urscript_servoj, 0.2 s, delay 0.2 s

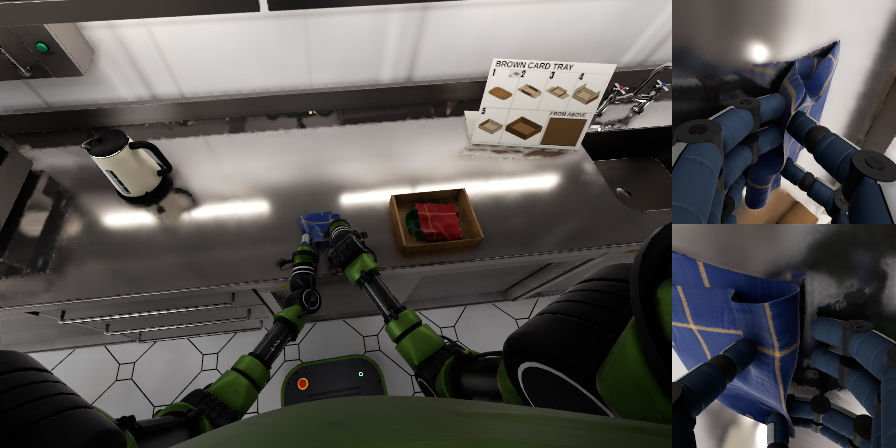R joints -23 -5 89 -30 -32 -133, 522 -59 25, 28 15 -95, -96 6 -27, 36, tips 0 -27 145, 12 26 146, -12 26 147. L joints -37 -7 74 -122 -38 -45, 524 11 35, 74 -16 -65, 66 2 75, 0, tips 0 9 147, 12 -7 149, -12 -7 148. Torso joints 829. Base. Camera 97 -10 917, 48 -7 -88, -15 -99 0
servoj([-0.4050, -0.0944, 1.5508, -0.5184, -0.5513, -2.3179]) # right
rq_move(183) # right
set_thumb([0.000, -0.027, 0.145]) # right
set_index([0.012, 0.026, 0.146]) # right
set_middle([-0.012, 0.026, 0.147]) # right
servoj([-0.6530, -0.1297, 1.2997, -2.1272, -0.6566, -0.7791]) # left
rq_move(255) # left
set_thumb([0.000, 0.009, 0.147]) # left
set_index([0.012, -0.007, 0.149]) # left
set_middle([-0.012, -0.007, 0.148]) # left
set_torso([0.829])
set_base([0.000, 0.000, 0.0000])

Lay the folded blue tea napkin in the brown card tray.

servoj([-0.4069, -0.0617, 1.5359, -0.4340, -0.6122, -2.3827]) # right
rq_move(179) # right
set_index([0.012, 0.029, 0.147]) # right
set_middle([-0.012, 0.026, 0.146]) # right
set_thumb([0.000, -0.007, 0.140]) # left
set_index([0.012, 0.007, 0.142]) # left
set_middle([-0.012, 0.004, 0.143]) # left
set_base([0.000, 0.000, 0.0003])
